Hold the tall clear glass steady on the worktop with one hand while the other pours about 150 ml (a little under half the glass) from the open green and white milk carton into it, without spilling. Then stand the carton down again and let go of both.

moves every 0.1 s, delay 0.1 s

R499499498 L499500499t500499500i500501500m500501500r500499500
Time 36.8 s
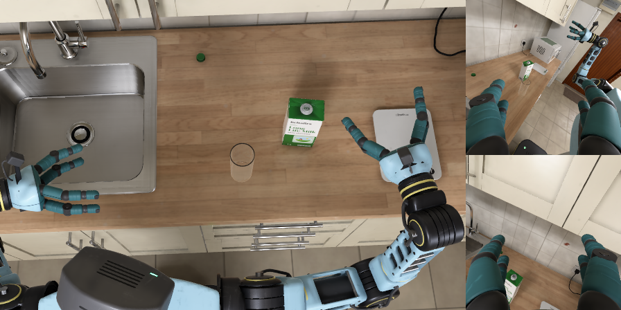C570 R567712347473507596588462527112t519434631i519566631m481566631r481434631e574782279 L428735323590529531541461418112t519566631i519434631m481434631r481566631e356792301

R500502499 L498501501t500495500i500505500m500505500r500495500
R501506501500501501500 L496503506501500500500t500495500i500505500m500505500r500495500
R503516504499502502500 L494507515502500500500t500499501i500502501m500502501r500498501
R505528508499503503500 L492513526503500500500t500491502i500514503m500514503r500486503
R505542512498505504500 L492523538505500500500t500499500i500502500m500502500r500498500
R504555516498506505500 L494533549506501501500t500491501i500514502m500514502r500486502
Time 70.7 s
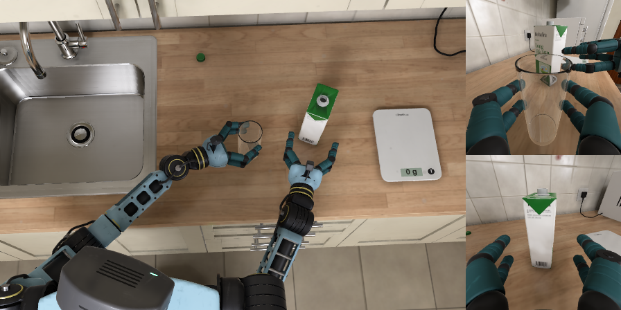C570 R551818371527521594596500473100t519442631i519558631m481558631r481442631e503819251 L511826378588519542543500410057t519537631i519463631m481463631r481536631e410808299

R498500499
hold
hold
hold
R501500505t500509500i500490500m500491500r500509500
R503502512501500500500t500512500i500487500m500489500r500512500
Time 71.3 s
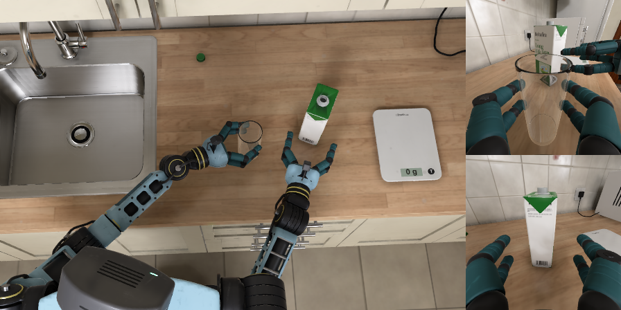C570 R550819371528521594596500472099t519443631i519558631m481557631r481442631e502819252 L511826378588519542543500410057t519536631i519463631m481463631r481536631e410808299

R507505525502500499500t500502501i500496501m500497501r500503501
R510508536t500510501i500484501m500484501r500516501e507506537
R512510543503500499500t500502500i500496500m500497500r500504500e507505545
R512510545503499499500t500513499i500482499m500483499r500518499e505502548
R511509541t500499499i500503499m500502499r500497499
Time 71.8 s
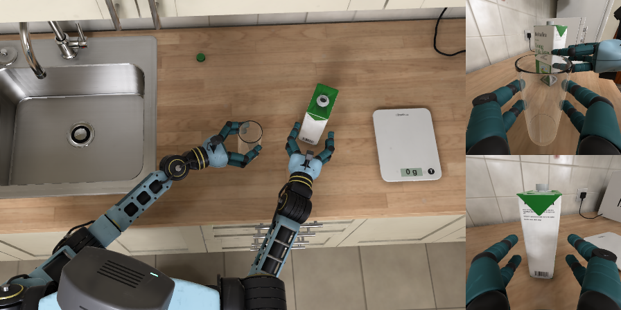C570 R554821383528518594596500472071t519455632i519543632m481543632r481457632e506821264 L511826378588519543543500410057t519536631i519463631m481463631r481536631e410808299

R509508535m500504499
R507505526501500500500r500492499e505498528
R504504517501500500500r500496500e501498521
R502502509r500499500
hold
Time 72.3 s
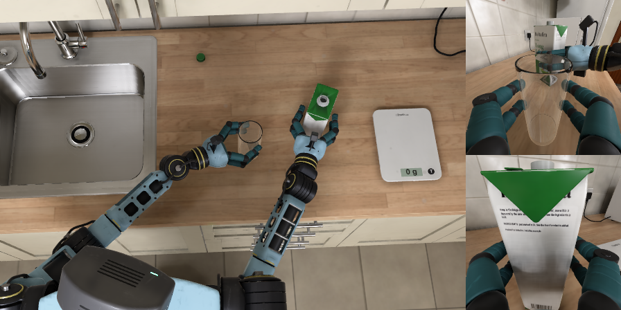C570 R557824395527516595596500473075t519454631i519545631m481545631r481454631e508821275 L511826378588519543543500410057t519537631i519463631m481463631r481536631e410808299

R500499501
hold
hold
hold
Rt500505500i500495500m500495500r500504500
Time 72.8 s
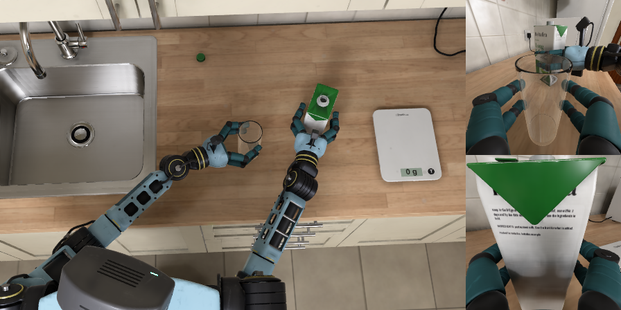C570 R557825396527516595596500473075t519454631i519545631m481546631r481454631e507821276 L511826378588519542543500410057t519537631i519463631m481463631r481536631e410808299

hold
Rt500505500i500495500m500495500r500504500
Rt500505500i500495500m500495500r500504500
Rt500505500i500495500m500495500r500505500
Rt500505500i500495500m500495500
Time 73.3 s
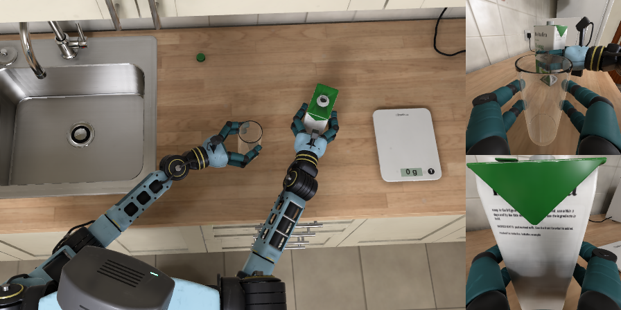C570 R557825396527516595596500473060t519462631i519539631m481539631r481459631e507821276 L511826378588519542543500410057t519537631i519463631m481463631r481536631e410808299

Rt500505500i500495500m500495500r500505500
Rt500500499i500501500m500499500r500505500
Ri500501500m500501500r500505500
Rt500505499i500492499m500493499r500506499
Rt500515498i500477496m500478496r500521496
Rt500523495i500464490m500464490r500534490
Rt500525494i500462488m500462488r500537488
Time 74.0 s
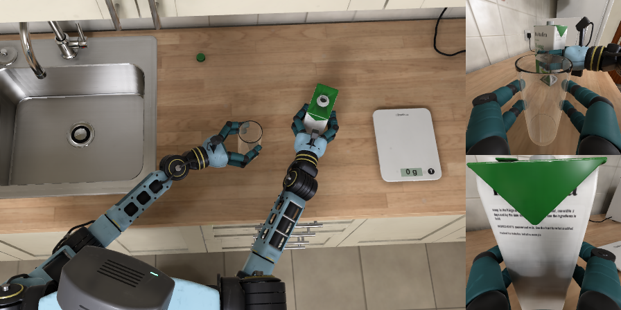C570 R557825396527516595596500472055t519466630i519536631m481536631r481465631e507821276 L511826378588519542543500410057t519537631i519463631m481463631r481536631e410808299

hold
hold
hold
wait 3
R499496498
R499492498
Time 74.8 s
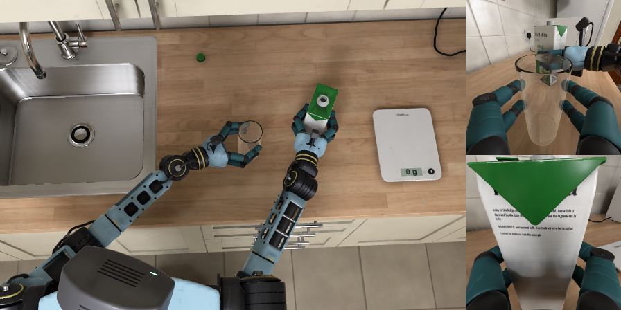C570 R557825396527516595596500472053t519466630i519536631m481535631r481466631e507821276 L511826378588519542543500410057t519537631i519463631m481463631r481536631e410808299

R500486499
R501479500
R503474501501498499500
R504472501500497499500
R503473500500495499500
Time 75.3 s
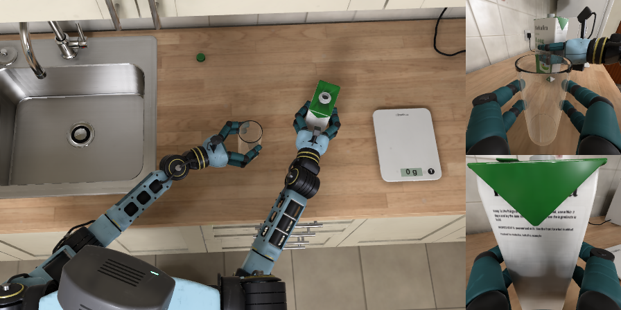C570 R558818396526516595597500474053t518466630i519536631m481535631r481466631e508821277 L511826378588519542543500410057t519537631i519463631m481463631r481536631e410808299

R500476499500494500500
R495482496500493499500
R489488494500492498500
R485493491499491496500
R483496489499489494500
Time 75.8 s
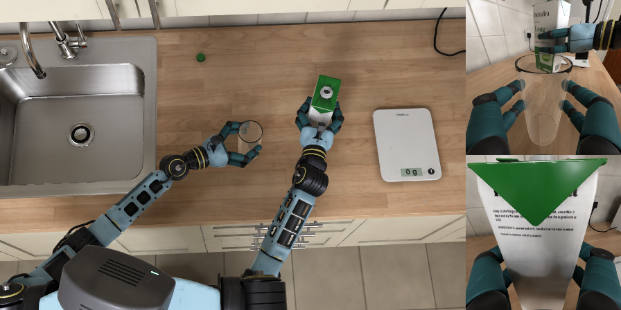C570 R556812396517516597598498483053t519466630i519536631m481535631r481466631e513821275 L511826378588519542543500410057t519537631i519463631m481463631r481536631e410808299

R484496488498488491500
R484496487498486488500
R485495487498485485500
R486494487498485482500e537495480
R487493488498485480500e538493482
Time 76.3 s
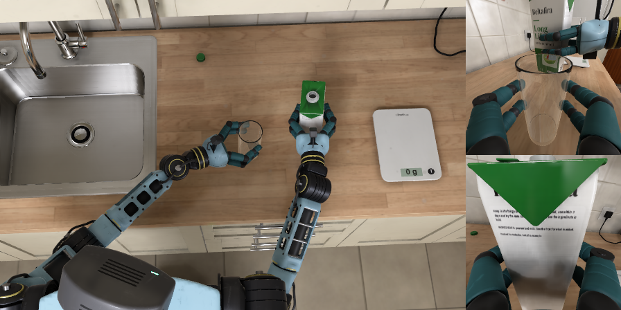C570 R551811391503517598598482500053t519466630i519536631m481535631r481466631e524821267 L511826378588519542543500410057t519536631i519463631m481463631r481536631e410808299

R488491489499485478500e539490485
R488490491500485477500e541488487
R488490492501485477500e541485489
R487494494501485476500e540484490
R486498495502485476500
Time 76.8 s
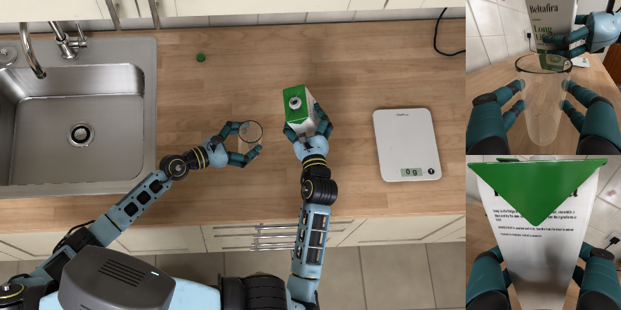C570 R546808388489519598587454519053t519466630i519535631m481535631r481466631e539816261 L511826378588519542543500410057t519536631i519463631m481463631r481536631e410808299

R486503497503485476500e547475493
R487504497504486477500e553467494
R488503498505487477500e555461498
R489501499505489477500e551459502
R489498500506490477500e544461506
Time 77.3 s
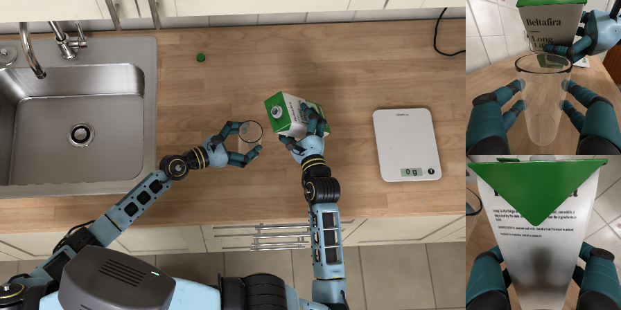C570 R541810388478519596564429529053t519466630i519535631m481535631r481466631e557805259 L511826378588519543543500410057t519536631i519463631m481463631r481536631e410808299

R490496500507491477500e536464509
R491494500507491478500e528469509
R492492500508492478500e522474509
R494491501508494478500e516481508
R495491501508495479500
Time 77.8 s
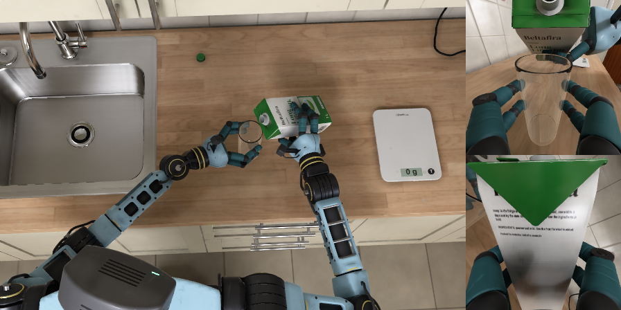C570 R538809389473518595538411527053t519466630i519535631m481535631r481466631e568794262 L511826378588519543543500410057t519536631i519463631m481463631r481536631e410808299

R496491500508497481500
R497491500507498482500
R498492499506499484500
R499492499505499486500
R499492499505500489500
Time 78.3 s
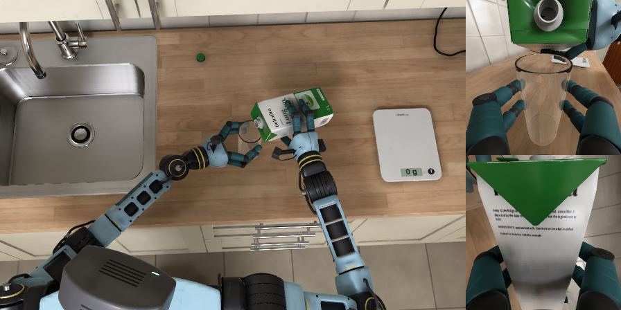C570 R537806390474515595515403520053t519466630i519535631m481535631r481466631e568794262 L511826378588519542543500410057t519536631i519463631m481463631r481536631e410808299

R499493499504500491500t500526493i500462487m500462487r500538487
R499494498503500494500
R499495498502500495500
R499496498
hold
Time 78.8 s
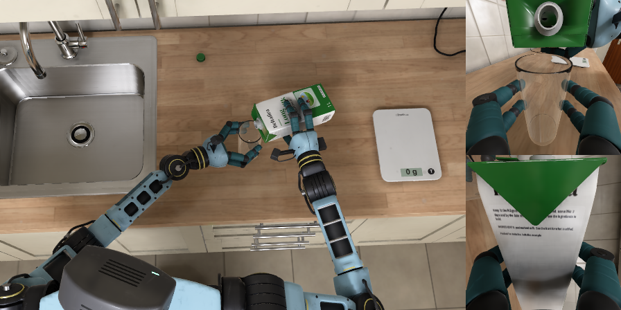C570 R537805390475514596507402516053t519466630i519535631m481535631r481466631e568794262 L511826378588519542543500410057t519536631i519463631m481463631r481536631e410808299

hold
hold
hold
hold
hold
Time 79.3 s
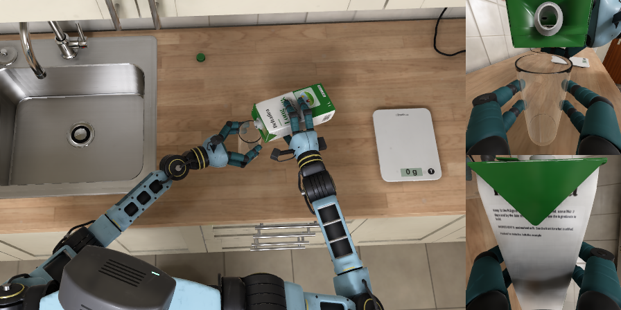C570 R537805390475514596506401516053t519466630i519535631m481535631r481466631e568794262 L511826378588519542543500410057t519536631i519463631m481463631r481536631e410808299

L498499498
hold
hold
hold
hold
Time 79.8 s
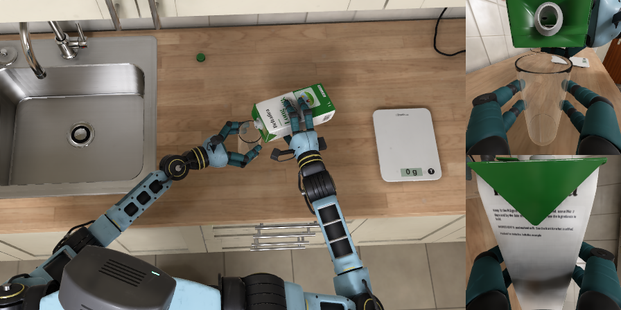C570 R537805390475514596506401516053t519466630i519535631m481535631r481466631e568794262 L511826378588519542543500410057t519536631i519463631m481463631r481536631e409808299

hold
hold
hold
hold
hold
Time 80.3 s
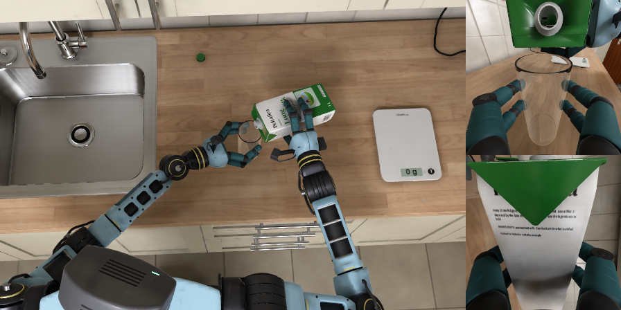C570 R537805390475514596506401516053t519466630i519535631m481535631r481466631e568794262 L510826378588519542543500410057t519536631i519463631m481463631r481536631e409808299

hold
hold
hold
hold
R498497498501500499500
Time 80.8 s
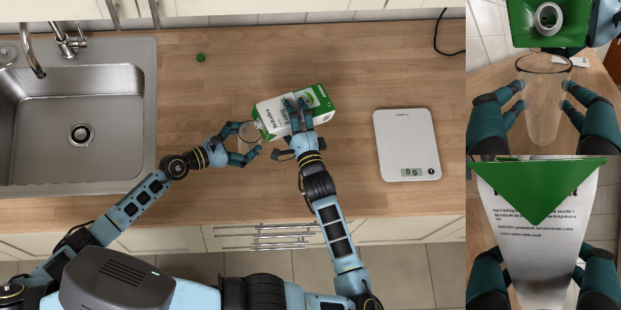C570 R537805390475514596506401516053t519466630i519535631m481535631r481466631e568794262 L510826378588519542543500410057t519536631i519463631m481463631r481536631e409808299

R497495498501500497500
R497493499502500495500
R496491499503500493500
R497491499504500492500
R497491499504500492500
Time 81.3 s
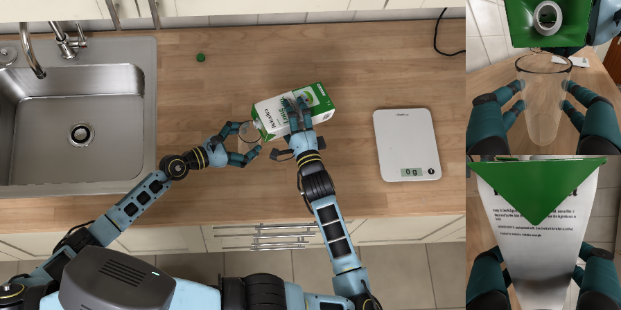C570 R537803390476513596500401514053t519466630i519535631m481535631r481466631e567796262 L510826378588519542543500410057t519536631i519463631m481463631r481536631e409808299

R498492499503500493500
R498493498502500495500
hold
hold
hold
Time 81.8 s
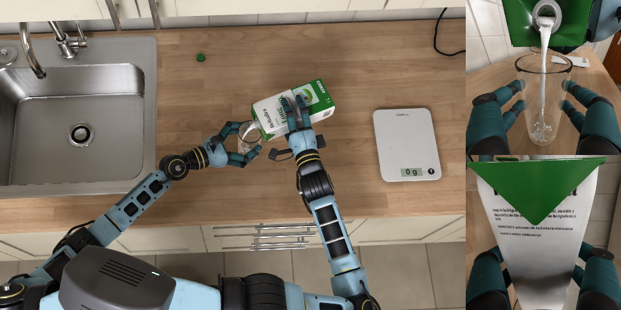C570 R537801390477512597494401511053t519466630i519535631m481535631r481466631e566796262 L510826378588519542543500410057t519536631i519463631m481463631r481536631e409808299

hold
hold
hold
hold
hold
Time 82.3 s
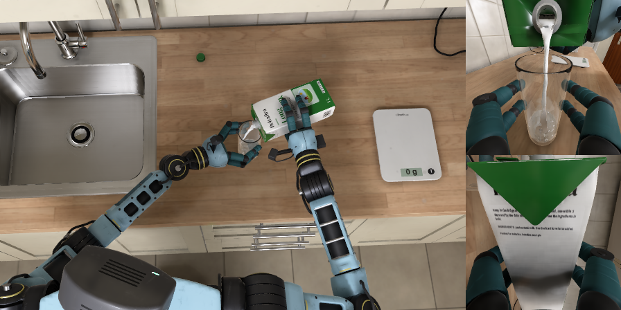C570 R537801390477512597494401511053t519466630i519535631m481535631r481466631e566796262 L510826378588519542543500410057t519536631i519463631m481463631r481536631e409808299

hold
hold
hold
hold
hold
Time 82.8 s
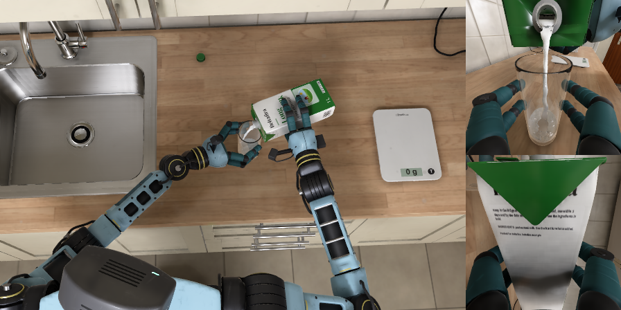C570 R537801390477512597494401511053t519466630i519535631m481535631r481466631e566796262 L510826378588519542543500410057t519536631i519463631m481463631r481536631e409808299

hold
hold
hold
R499497499501500499500
hold
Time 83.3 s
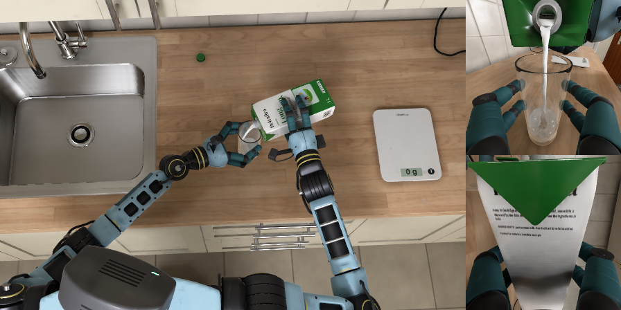C570 R537801390477512597494401511053t519466630i519535631m481535631r481466631e566796262 L510826378588519542543500410057t519536631i519463631m481463631r481536631e409808299

R498497499501500498500
R498497498
R498497498
R499497498501500499500
R499497498501500498500
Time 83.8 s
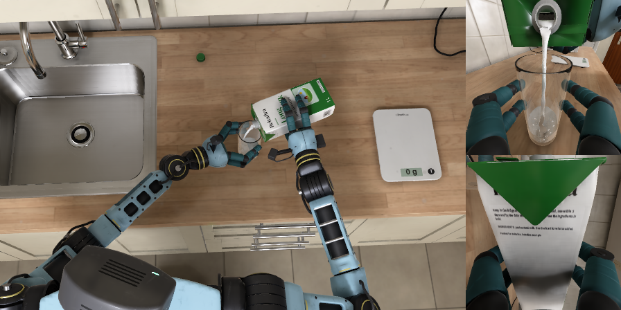C570 R536801390477511597492401510053t519466630i519535631m481535631r481466631e566796262 L510826378588519542543500410057t519536631i519463631m481463631r481536631e409808299

hold
R498497499
R498497499500500499500
R498497499500500499500
R499497498501500498500
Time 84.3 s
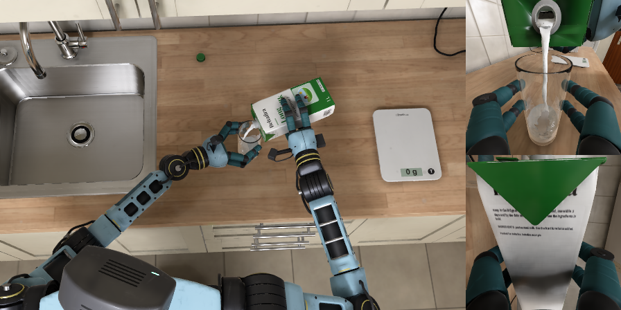C570 R536800390477511597490401509053t519466630i519535631m481535631r481466631e566796262 L510826378588519542543500410057t519536631i519463631m481463631r481536631e409808299

R499497498
R499497498
hold
R498497499500500499500
R498497499
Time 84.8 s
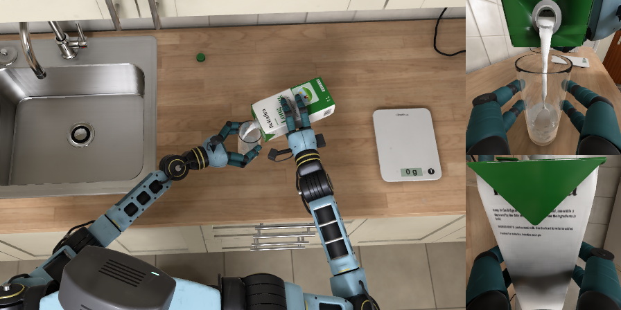C570 R536800390477511597489401508053t519466630i519535631m481535631r481466631e566796262 L510826378588519542543500410057t519536631i519463631m481463631r481536631e409808299

hold
hold
hold
hold
R499498498
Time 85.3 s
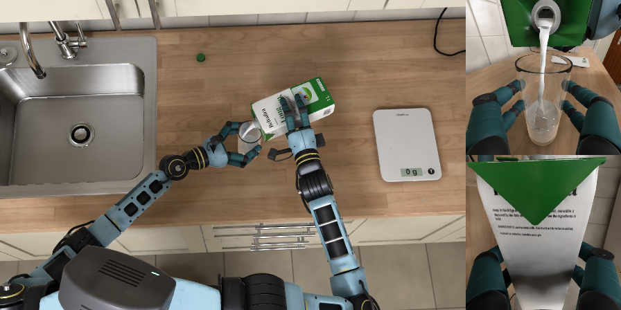C570 R536800390478511597488401509053t519466630i519535631m481535631r481466631e566796262 L510826378588519542543500410057t519536631i519463631m481463631r481536631e409808299

hold
hold
hold
hold
hold
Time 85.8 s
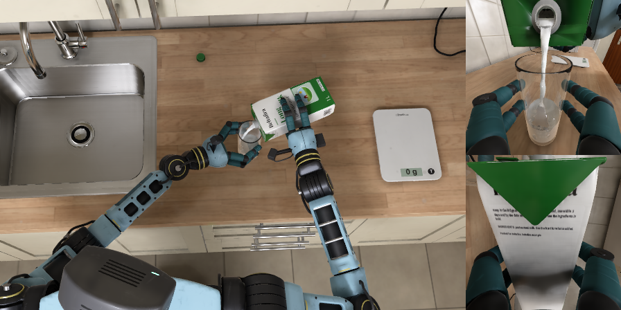C570 R536800390478511597488401509053t519466630i519535631m481535631r481466631e566796262 L510826378588519542543500410057t519536631i519463631m481463631r481536631e409808299

hold
hold
hold
hold
R499499499500500501500
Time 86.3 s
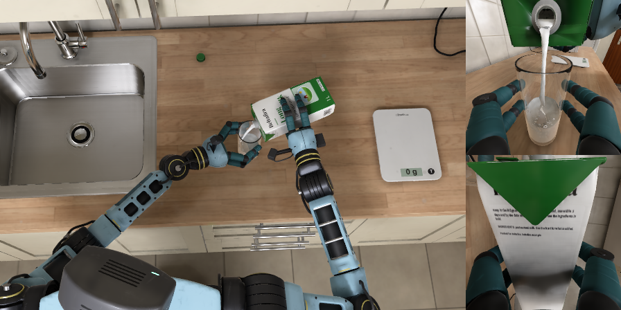C570 R536800390478511597488401509053t519466630i519535631m481535631r481466631e566796262 L510826378588519542543500410057t519536631i519463631m481463631r481536631e409808299

R499500499499500503500
R499503499498500506500
R500505499496500510500
R500507499494500514500
R500508498492500518500
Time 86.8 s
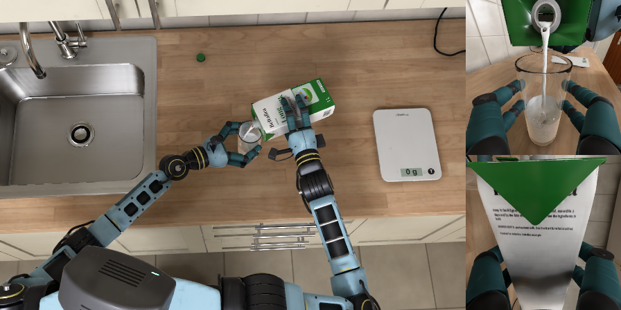C570 R537801390476512596497401512053t519466630i519535631m481535631r481466631e567796262 L510826378588519542543500410057t519536631i519463631m481463631r481536631e409808299

R499508498491500520500
R498508498491500521500
R497509497491500521500
R497509497491501522500
R497510496491502522500
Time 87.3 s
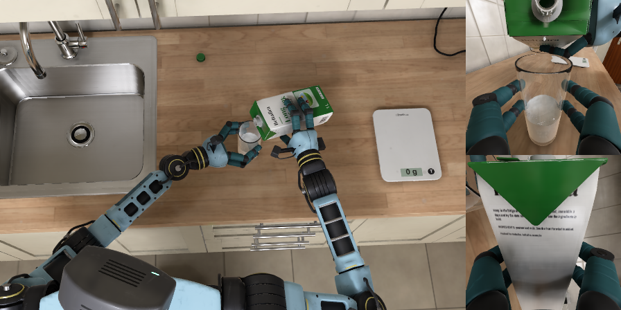C570 R536806390472517595525406524053t519466630i519535631m481535631r481466631e569793263 L510826378588519542543500410057t519536631i519463631m481463631r481536631e409808299

R499509496491502522500
R500508496492503521500
R502506496492504521500
R503504497492506522500
R505501497492507522500
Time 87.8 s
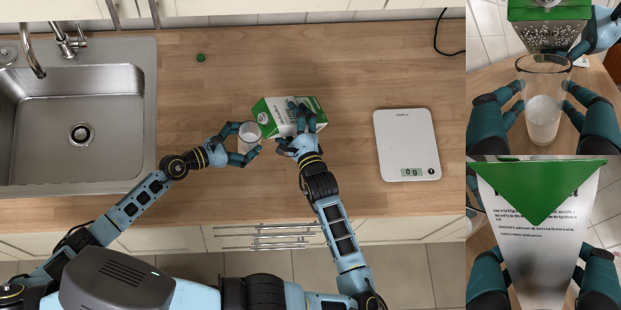C570 R537809389471519594552421532053t519466630i519535631m481535631r481466631e569793262 L510826378588519542543500410057t519536631i519463631m481463631r481536631e409808299

R506498497493508522500
R508495497494509522500
R509494498494510522500
R510494499495511522500
R510497500495511523500
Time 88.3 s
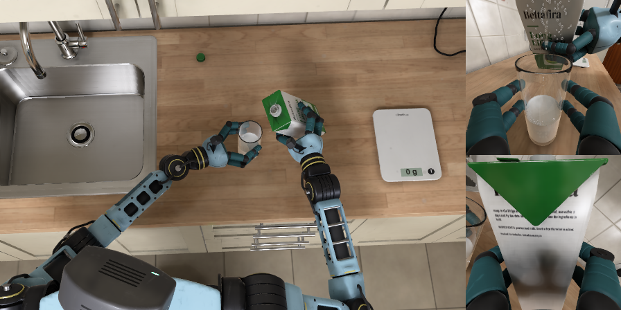C570 R540809388476520595577444531053t519466630i519535631m481535631r481466631e562801260 L510826378588519542543500410057t519536631i519463631m481463631r481536631e409808299

R510501500496512523500
R509505501497512523500
R508506502498512523500
R508506504498512522500
R509506504499512521500
